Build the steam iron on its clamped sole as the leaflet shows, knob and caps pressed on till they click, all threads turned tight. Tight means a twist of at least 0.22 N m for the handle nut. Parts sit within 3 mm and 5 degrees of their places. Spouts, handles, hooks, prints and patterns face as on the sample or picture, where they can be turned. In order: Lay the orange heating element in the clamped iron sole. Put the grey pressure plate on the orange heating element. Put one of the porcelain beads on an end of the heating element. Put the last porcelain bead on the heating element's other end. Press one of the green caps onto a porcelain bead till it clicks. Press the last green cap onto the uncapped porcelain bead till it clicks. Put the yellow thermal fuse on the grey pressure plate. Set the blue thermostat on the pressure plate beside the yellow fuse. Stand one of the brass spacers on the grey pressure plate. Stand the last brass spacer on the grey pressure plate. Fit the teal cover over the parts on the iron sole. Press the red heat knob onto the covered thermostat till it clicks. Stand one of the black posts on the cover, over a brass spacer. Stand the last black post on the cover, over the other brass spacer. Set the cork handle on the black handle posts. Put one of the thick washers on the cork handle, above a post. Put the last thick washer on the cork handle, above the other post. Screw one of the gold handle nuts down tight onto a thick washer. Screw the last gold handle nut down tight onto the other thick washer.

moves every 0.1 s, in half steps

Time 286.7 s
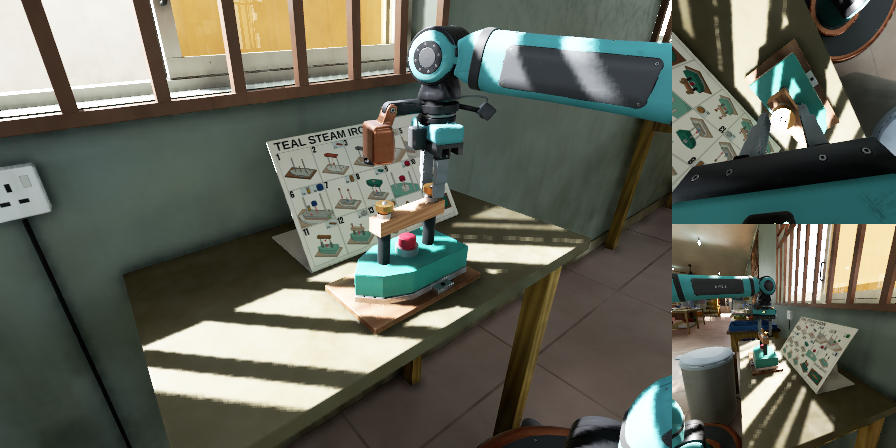C526 R541562413501600501532500405040

R503496499498380499500
R501496498500380500500
R501498498500380500500
R500498497500380500500
R500498500500380500500
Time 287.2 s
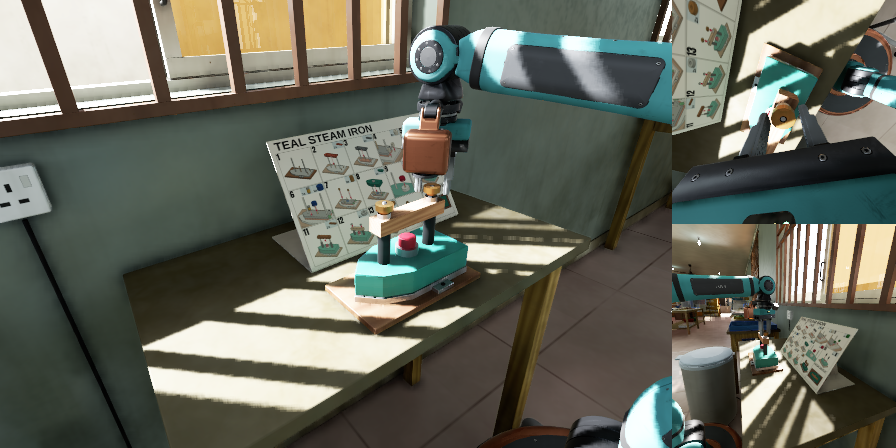C526 R541562413500600501597500474040

R499498498500388500500
R502498498500424500500
hold
hold
R501498498500500500500
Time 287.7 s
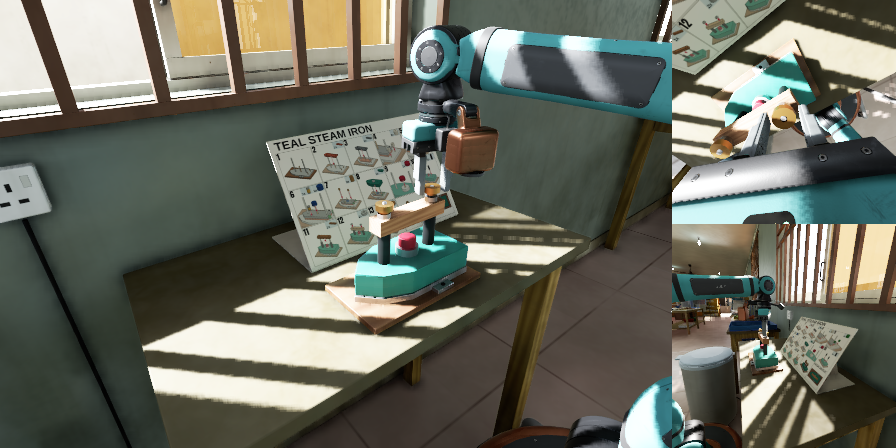C526 R541562413500600500596500527040

hold
hold
R501498498500500500460
hold
hold
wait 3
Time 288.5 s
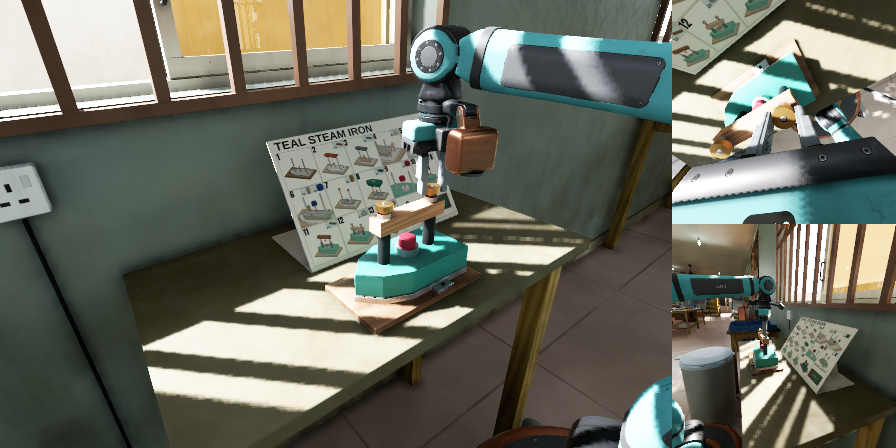C526 R541562413500600500596500527030

R501498498500544500500
R501498498500588500500
R500498498500616500500
R500498498500620500500
R502498498500620500500
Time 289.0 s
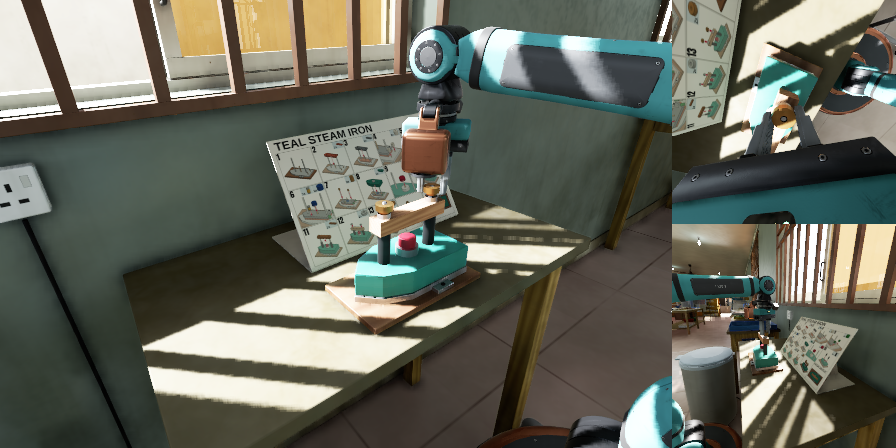C526 R541562413500600500589500455030

R502498499500620500500
R502498499500620500500
R501498499500620500500
R501498498500620500500
R502498496500620500500
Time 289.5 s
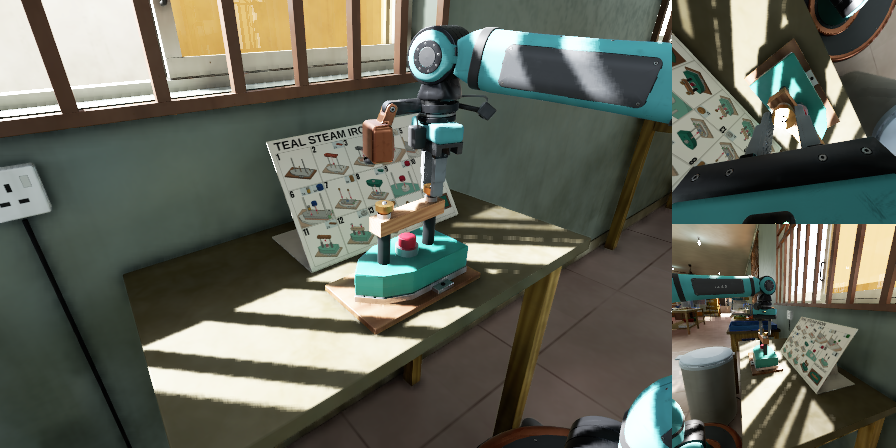C526 R540562413501600500512500401030

R503498497500620500500
R502498496500620500500
R502498498500620500500
R503498497500620500500
R502498496500620500500
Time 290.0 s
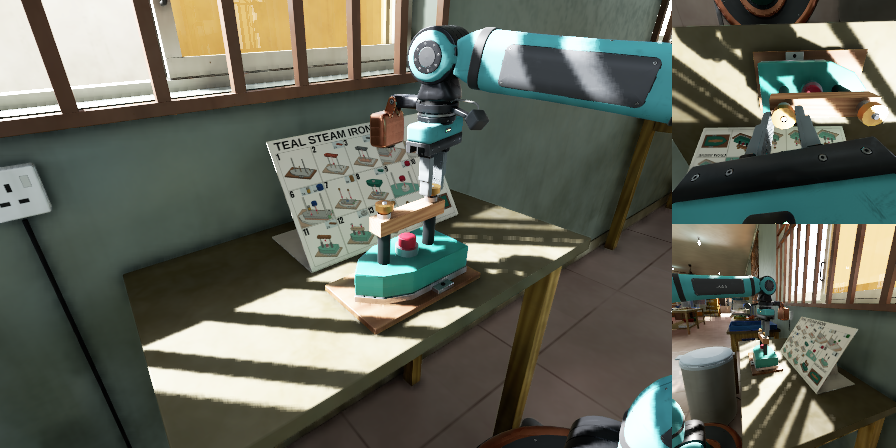C526 R541562413500600500424500435030

R502498496500620500500
R501498496500620500500
R502498496500620500500
R501500496500620500500
R500500496500620500500
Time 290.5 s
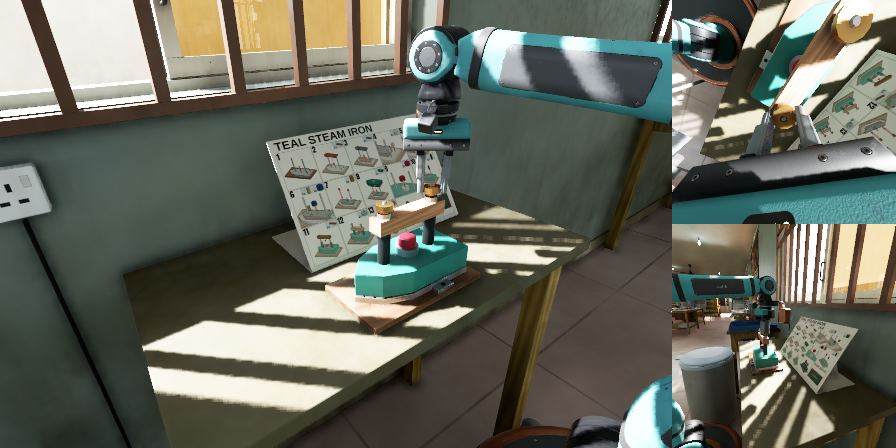C526 R541562413500600499404500527030

R501500496500620500500
R500500496500620500500
R500500496500620500500
R500500497500620500500
R500500497502620501500
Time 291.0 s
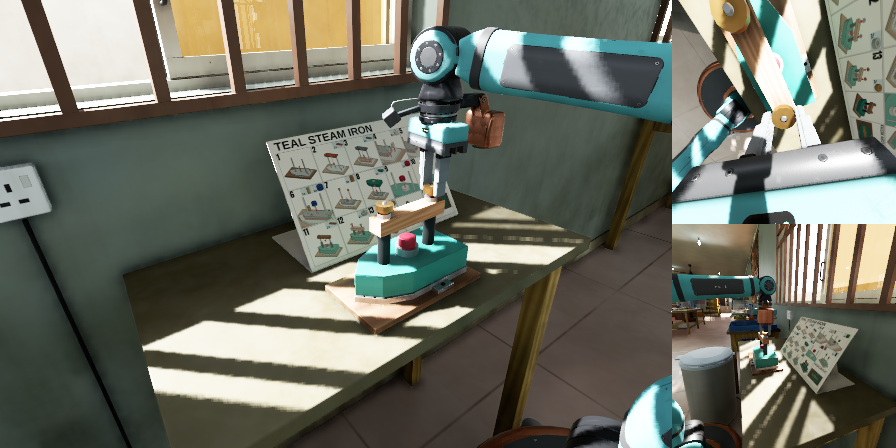C526 R541562413500600500460500592030

R499500497500620500500
R498500498500620500500
R500500498500612500500
R500500498500576500500
hold
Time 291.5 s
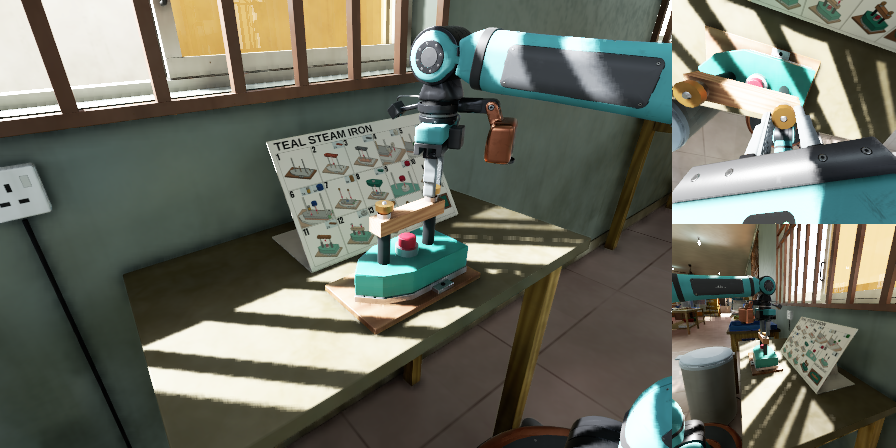C526 R541562413500600500546500589030

R499498498500508500500
hold
hold
R499498498500498500510
hold
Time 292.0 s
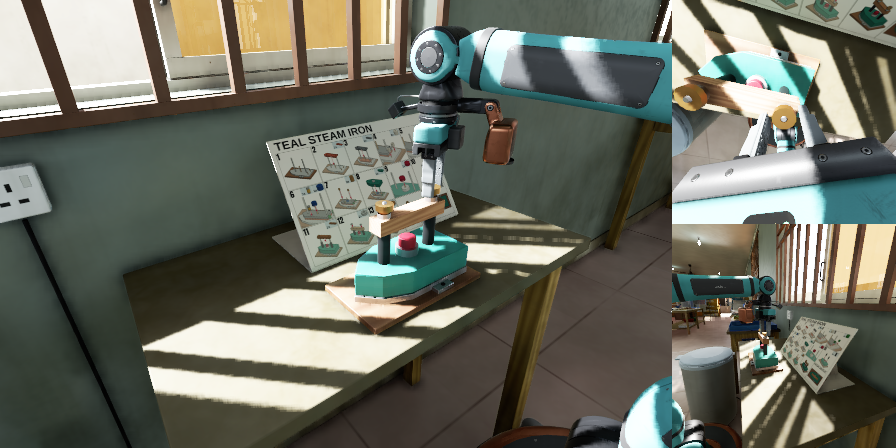C526 R541562413500600500549500587040

hold
hold
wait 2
R501500497502458499500
R501498497502414499500
R501498497500384500500
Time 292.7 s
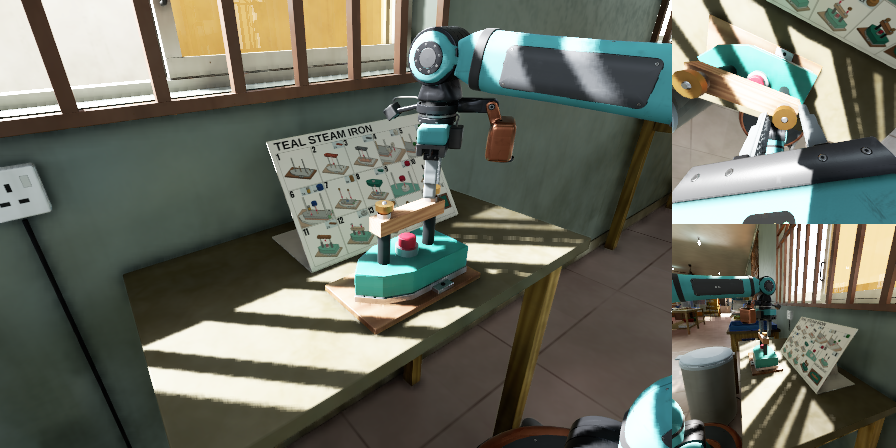C526 R540562413500600500526500597040

R501498498500380500500
R502498498500380500500
R502498498500380500500
R503498499500380500500
R501498498500380500500
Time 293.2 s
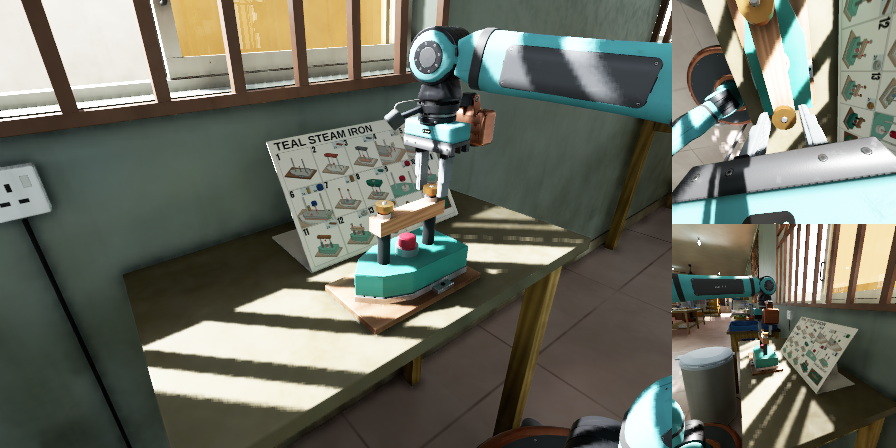C526 R541562413500600499434500575040

R501498498502380501500
R500498497501380502500
R501498497501380502500
R501498498500380500500
R502498498500380500500
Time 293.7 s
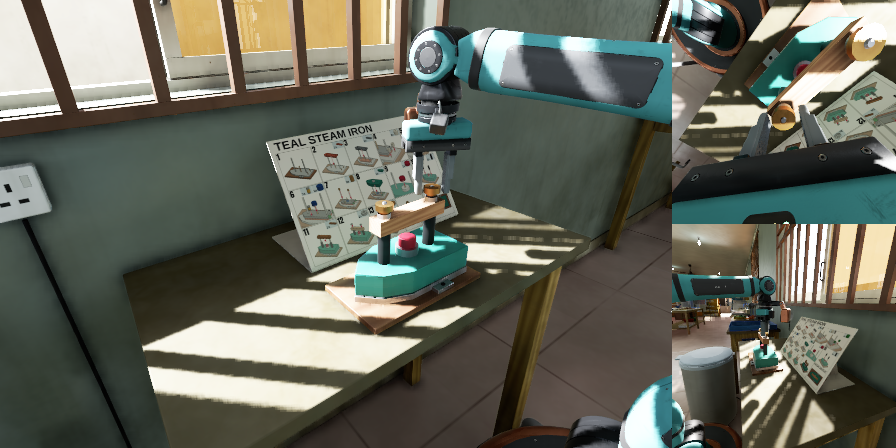C526 R540562413500600500401500487040

R502498498500380500500
R503498499500380500500
R503498499500380500500
R501498498500380500500
R502498499500380500500
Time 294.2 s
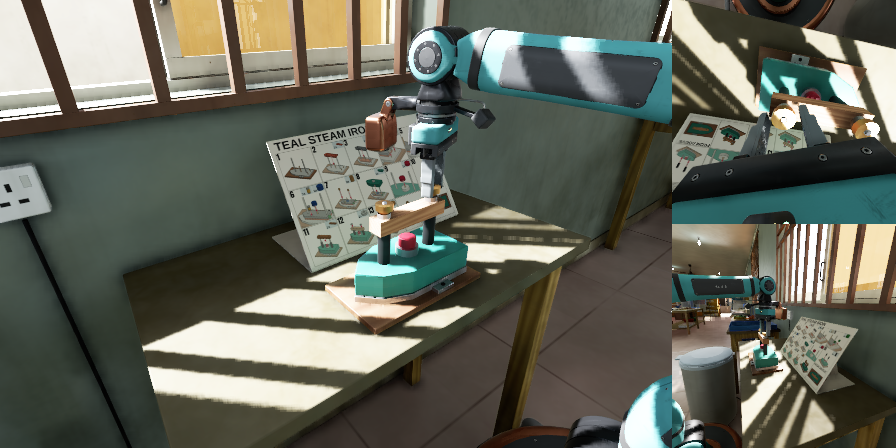C526 R541562413501600500456500410040

R501496497500380500500
R501496498500380500500
R502498498498380500500
R502498500498380500500
R500498500500380500500
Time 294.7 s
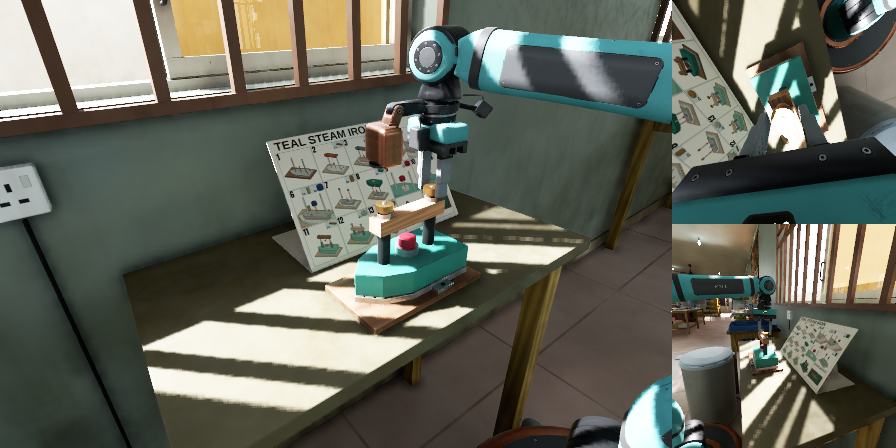C526 R541562413501600500541500409040

R501498498500380500500
R501498498500380500500
R502498499500380500500
R501498497500380500500
R501498498500388500500
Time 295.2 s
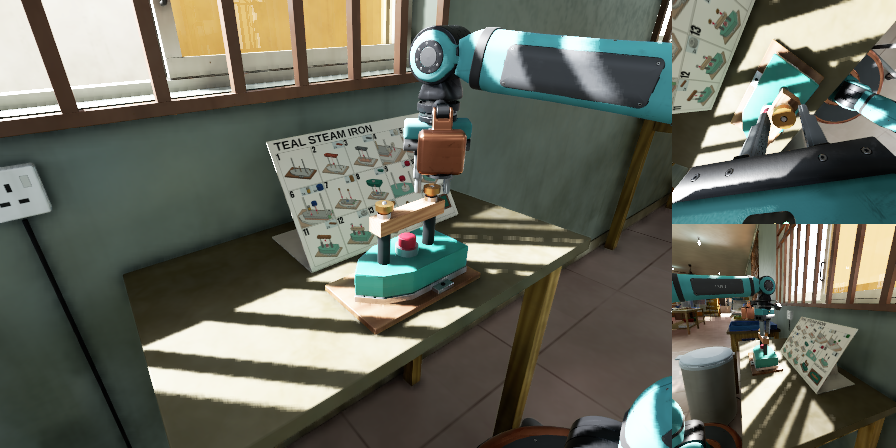C526 R541562413500600501600500494040

R500498498500424500500
hold
R500498498500492500500
hold
hold
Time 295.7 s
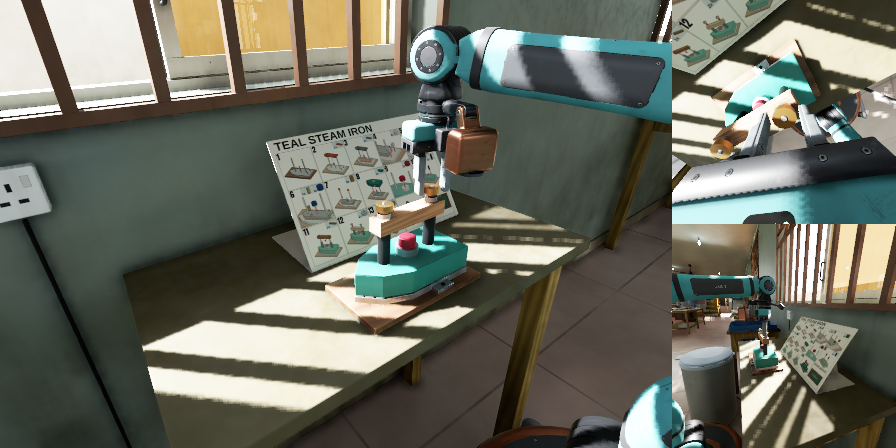C526 R541562413500600500596500527040

R502498499500500500460
hold
hold
R501498498
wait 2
R501498498500544500500
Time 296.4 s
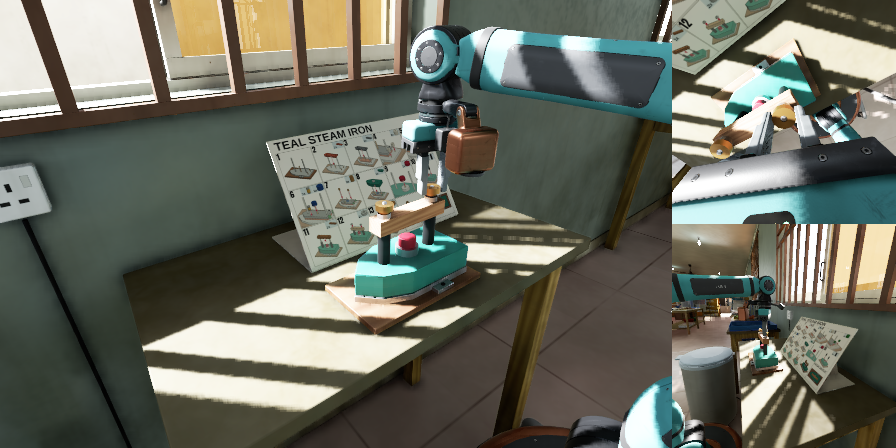C526 R541562413500600500596500527030

R501498498500588500500
R500498498500616500500
R500498498500620500500
R502498498500620500500
R501500497500620500500
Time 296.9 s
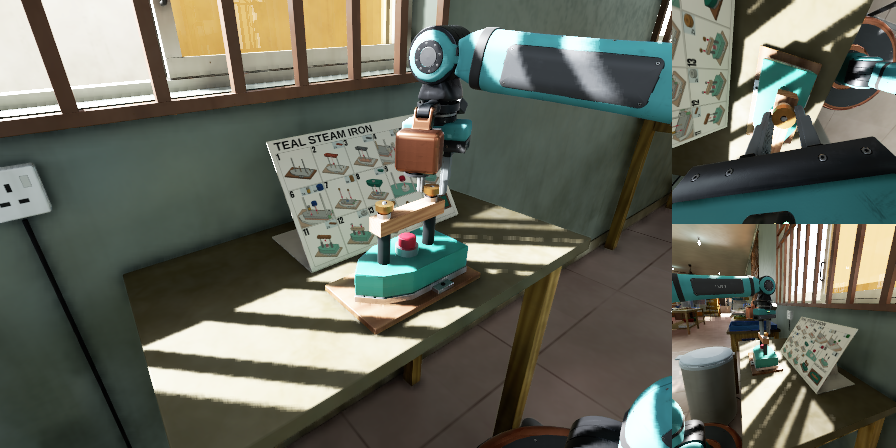C526 R541562413500600500584500446030

R501500497500620500500
R501500499500620500500
R501500498500620500500
R502500496500620500500
R501500496500620500500
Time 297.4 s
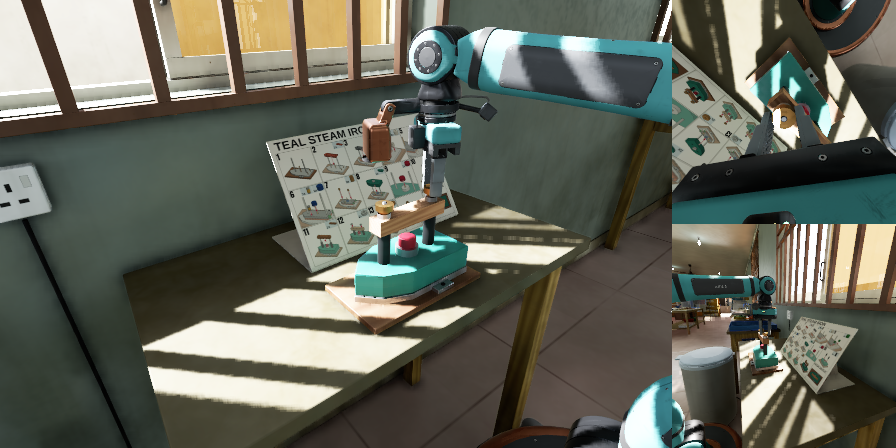C526 R541562413501600500502500400030

R502500496500620500500
R502500498500620500500
R501500497500620500500
R501500497500620500500
R502500496500620500500
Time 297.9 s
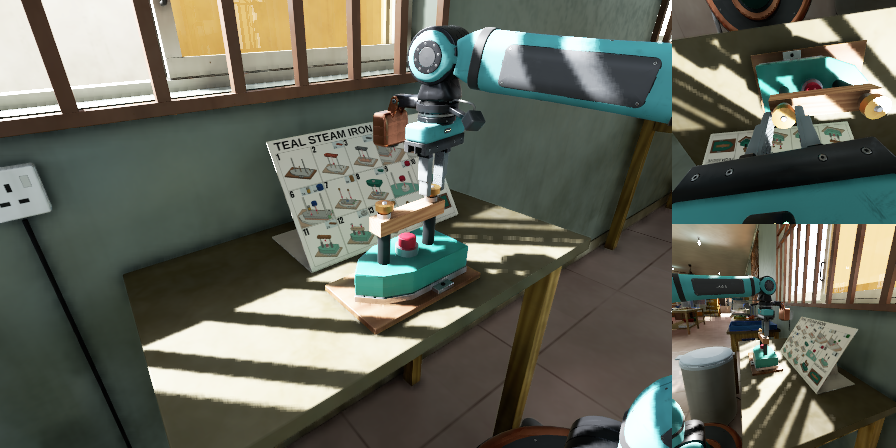C526 R541562413501600500418500442030

R501500496500620500500
R502500496500620500500
R501500496500620500500
R500500496500620500500
R499500496500620502500
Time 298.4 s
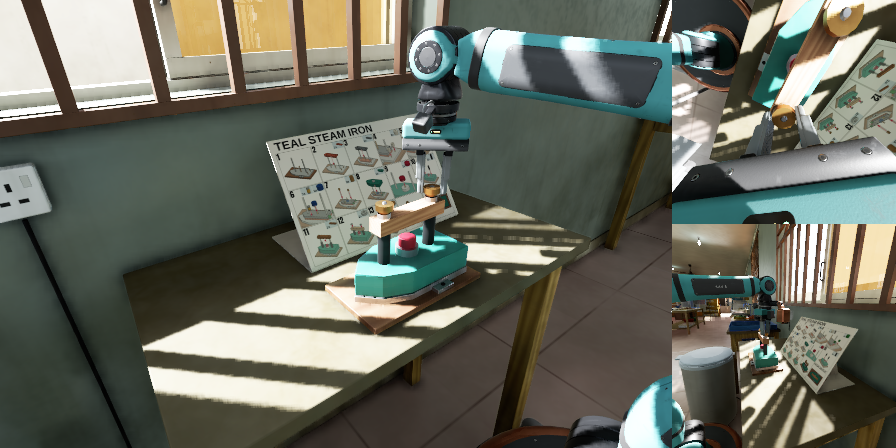C526 R541562413500600499407500536030

R500500496501620502500
R501500497500620500500
R500502497500620500500
R500502497502620501500
R499502497500620500500
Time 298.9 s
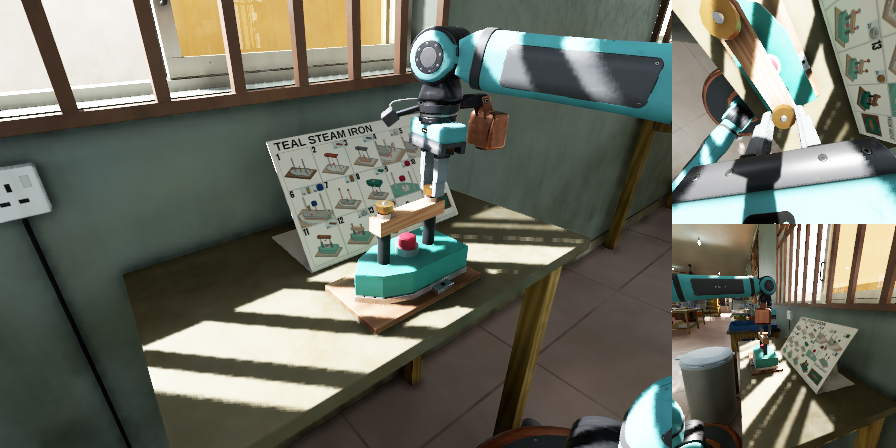C526 R541562413500600500478500598030

R500502498500620500500
R500502498500612500500
R500502498500576500500
R499502498500536500500
hold
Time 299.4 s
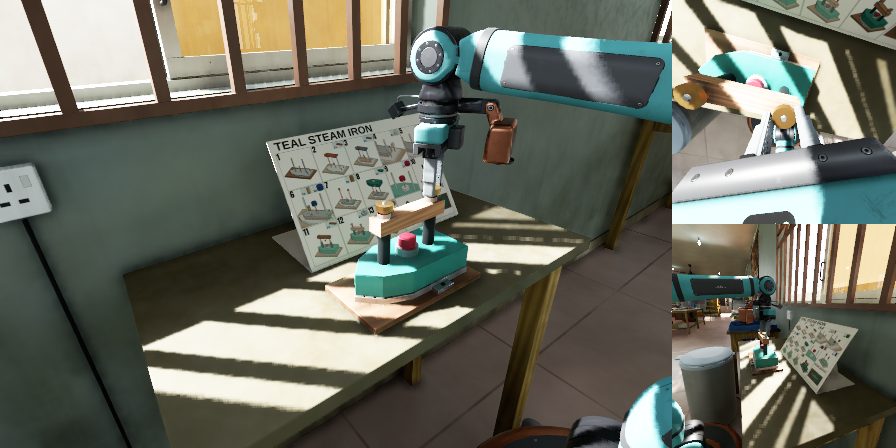C526 R541562413500600500549500587030

hold
hold
R501502497500498500510
hold
hold
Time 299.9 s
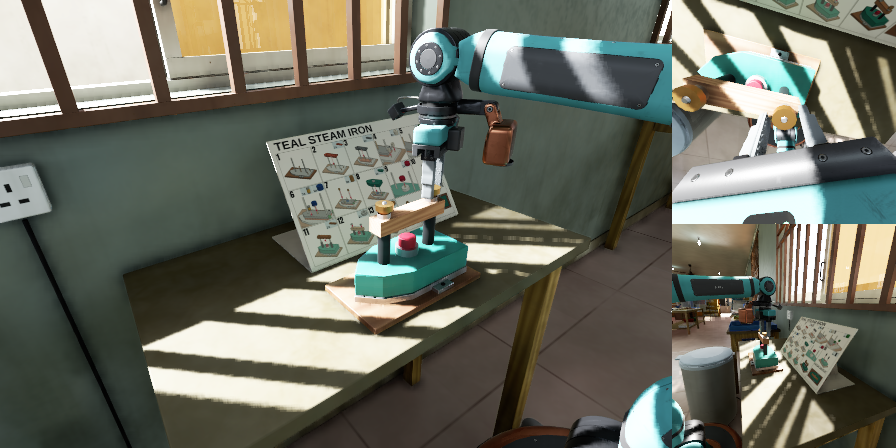C526 R541563413500600500549500587040

hold
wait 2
R499496498502456499500
R499498498502414499500
R501498497500384500500
R501498498500380500500
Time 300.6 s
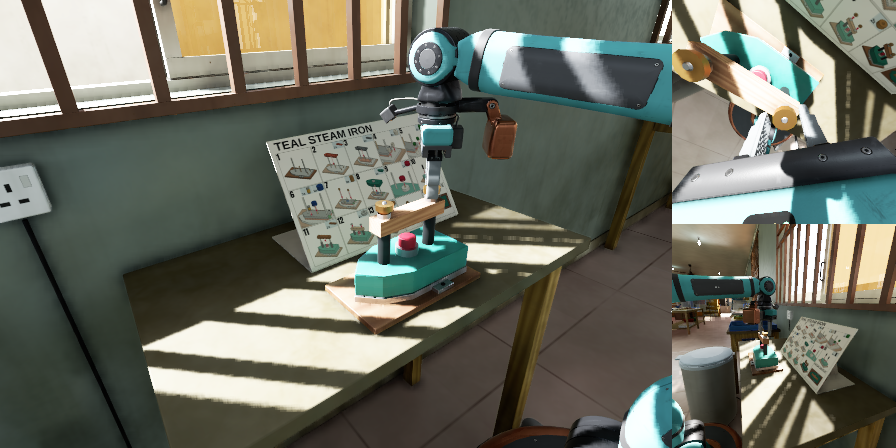C526 R540563413500600500507500600040

R502498498500380500500
R502498498500380500500
R503498499500380500500
R501498498502380501500
R501498498502380501500
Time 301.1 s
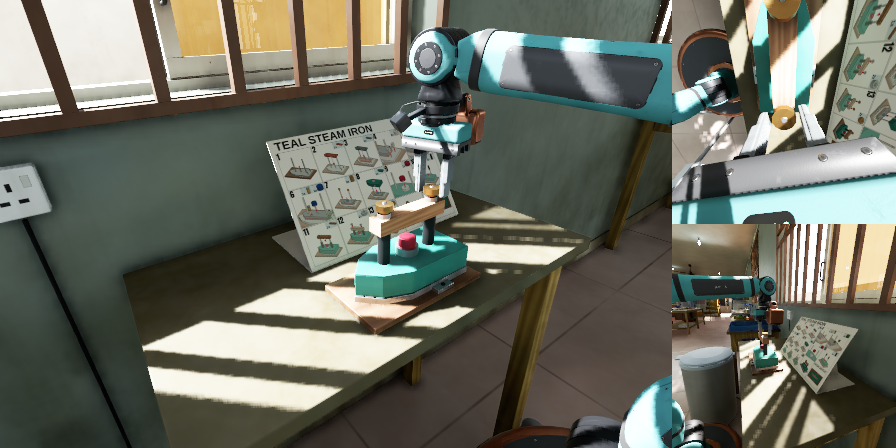C526 R541563413500600500421500561040

R502498499500380500500
R501498497500380500500
R501498498500380500500
R502498498500380500500
R502496498500380500500
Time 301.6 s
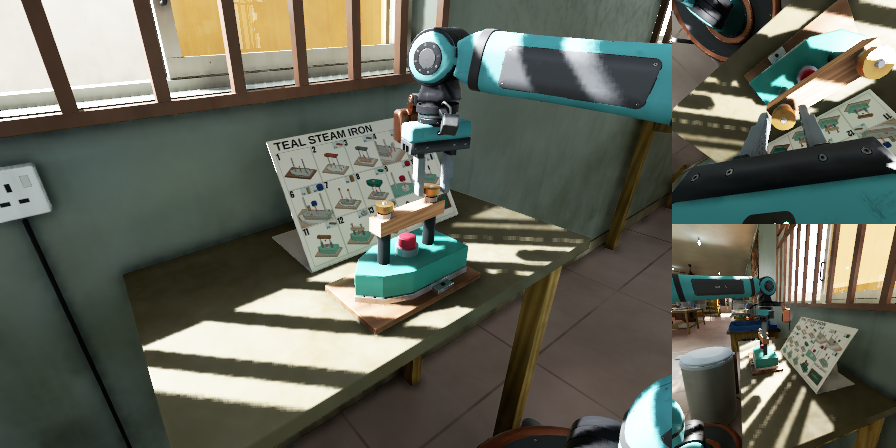C526 R541562413501600500405500468040

R501498498499380502500
R501498498499380502500
R501498498500380500500
R502498499500380500500
R502498499500380500500
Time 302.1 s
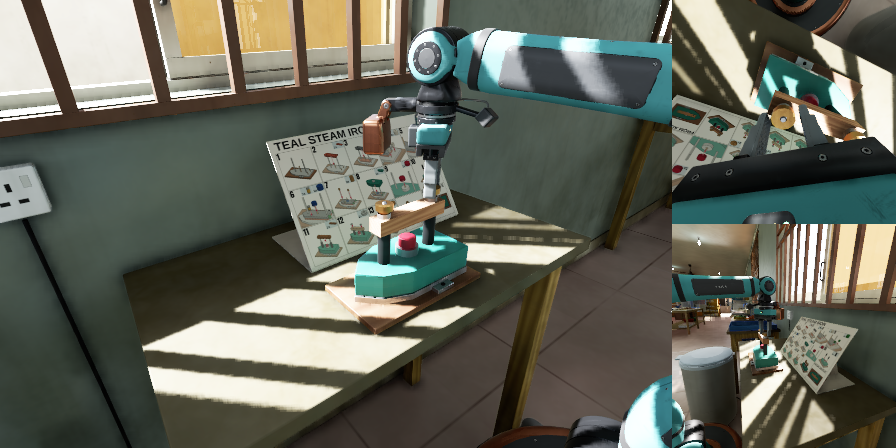C526 R541562413501600500474500403040

R502498499500380500500
R502498498500380500500
R502498498500380500500
R501498498500380500500
R501498498500380500500
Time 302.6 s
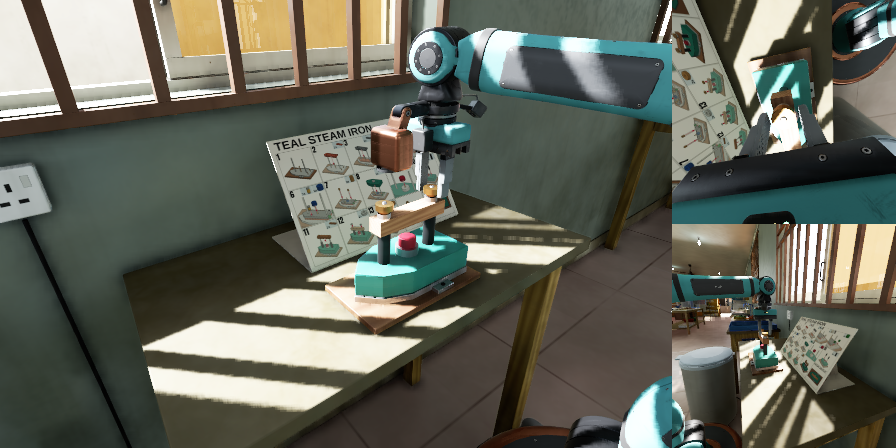C526 R541562413501600501558500419040

R501498498500380500500
R502498499500380500500
R502496499499380498500
R499496498499388498500
R500498498500424500500
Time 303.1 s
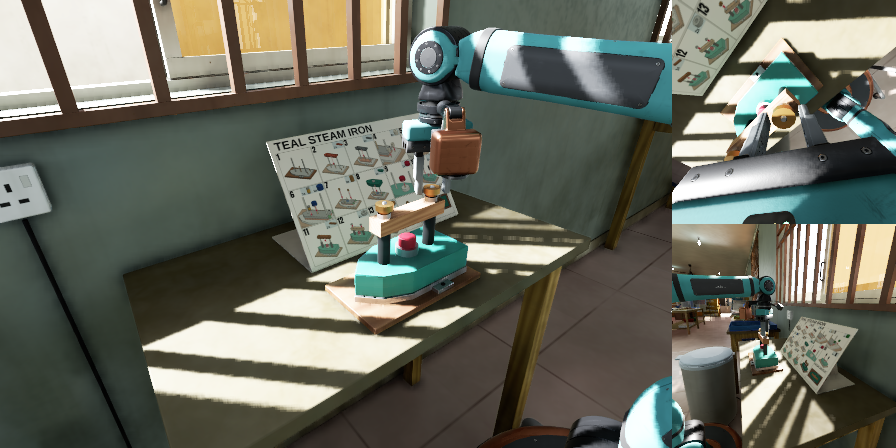C526 R541562413500600500599500512040

hold
hold
hold
R501498498500500500460
hold
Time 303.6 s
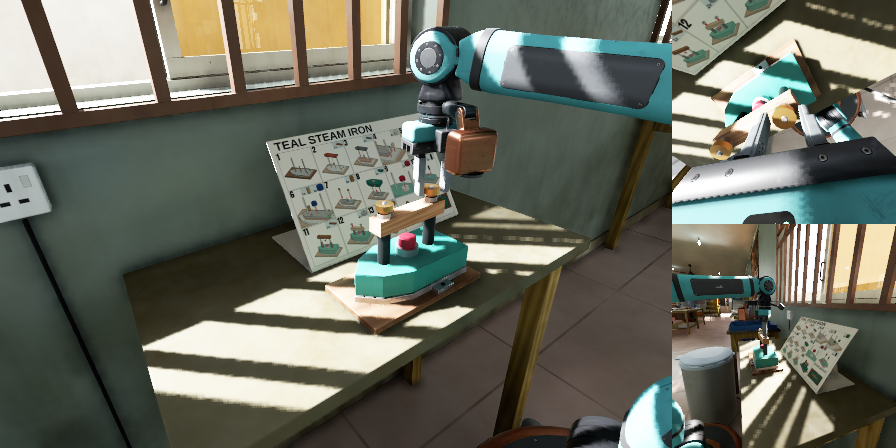C526 R541562413500600500596500527034

hold
R501498498
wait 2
R501498498500544500500
R501498498500588500500
R500498498500616500500
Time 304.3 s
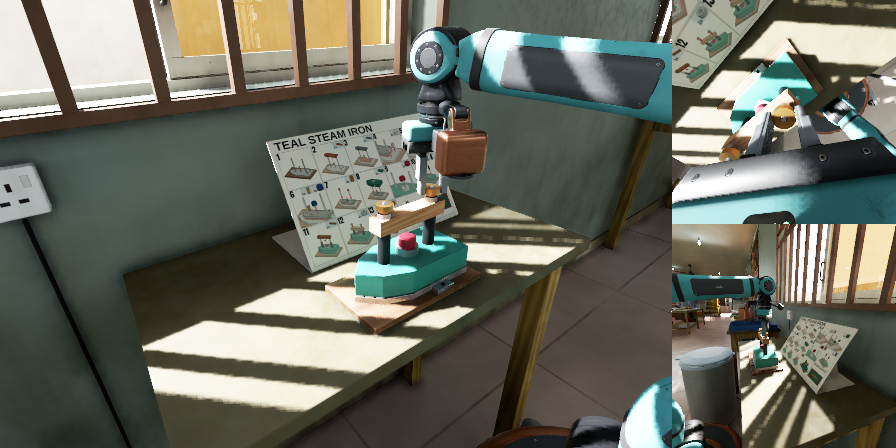C526 R541562413500600500600500502030

R500498498500620500500
R502498498500620500500
R501498497500620500500
R501498497500620500500
R501498499500620500500
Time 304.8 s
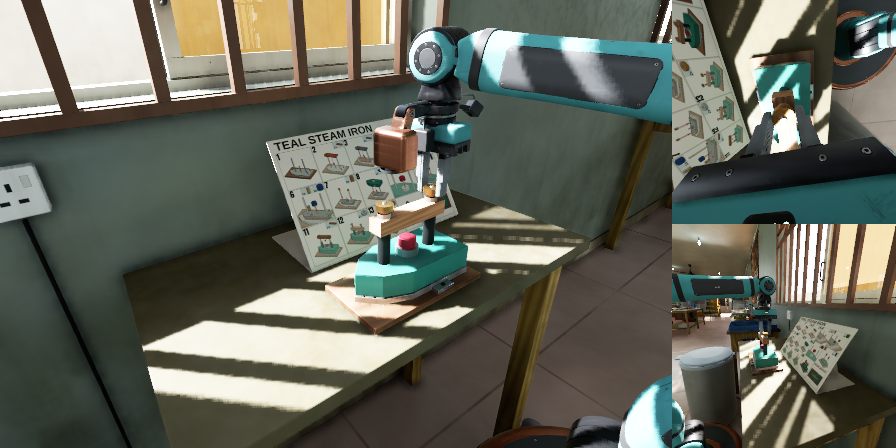C526 R541562413501600500557500418030

R501498498500620500500
R502498496500620500500
R501498496500620500500
R502498496500620500500
R502498498500620500500
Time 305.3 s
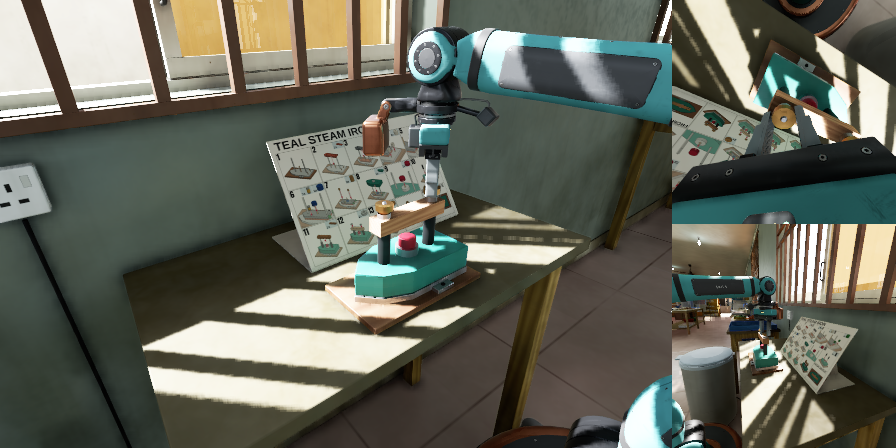C526 R541562413501600500464500407030

R501498497500620500500
R501498497500620500500
R502498496500620500500
R501498496500620500500
R502498496500620500500
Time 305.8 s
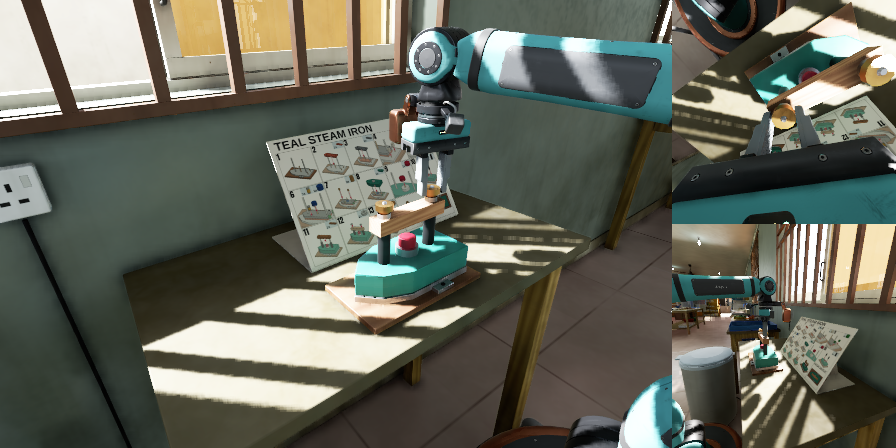C526 R541562413500600499402500478030

R501498496500620500500
R500498496500620500500
R501498496500620500500
R500498496500620500500
R501498497500620500500
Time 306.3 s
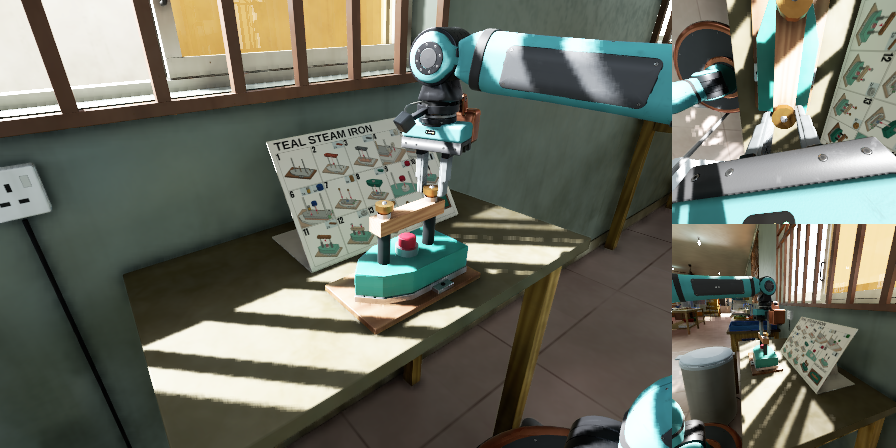C526 R541563413500600499428500569030

R500498497500620500500
R500498497500620500500
R499498497500620500500
R500498498500620500500
R500498498500612500500
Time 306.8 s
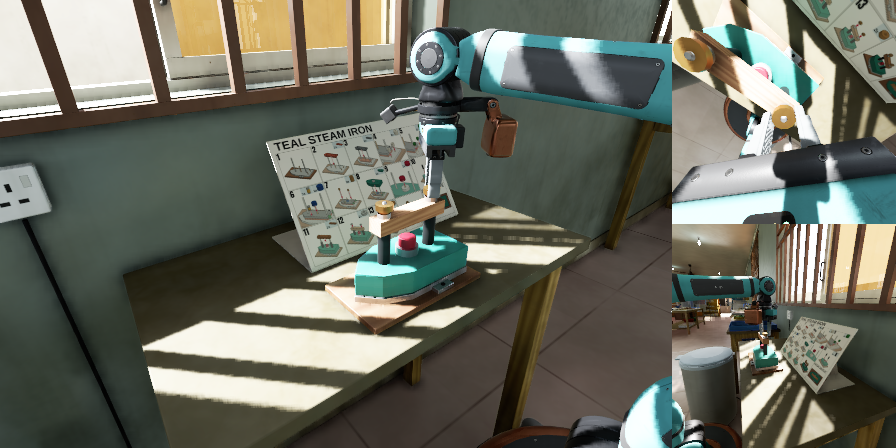C526 R541563413500600500508500600030

R500498498500576500500
hold
R501498497500508500500
hold
hold
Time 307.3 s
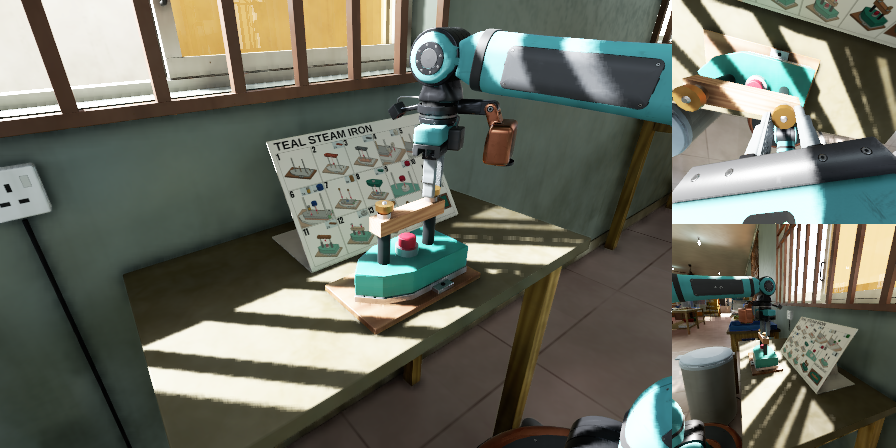C526 R541563413500600500549500587030

R501498497500500500510
hold
hold
hold
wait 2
R501498497500456500500
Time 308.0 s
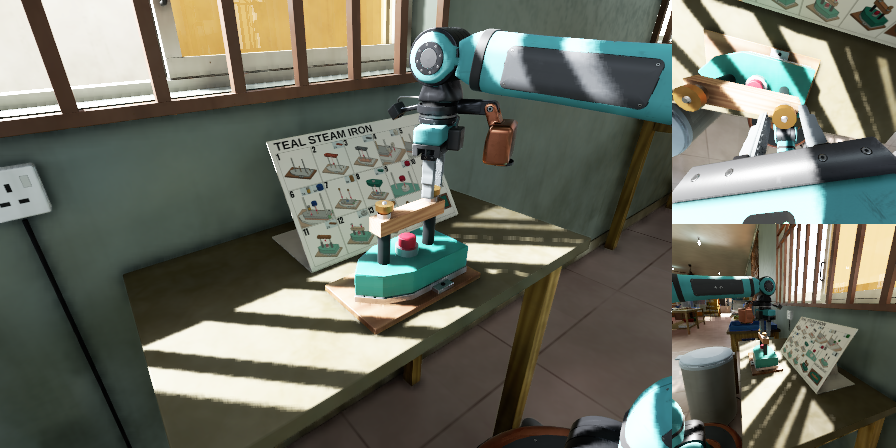C526 R541563413500600500548500588040

R501498497500412500500
R501498497500384500500
R502498499502380499500
R500498500502380500500
R500498498500380500500
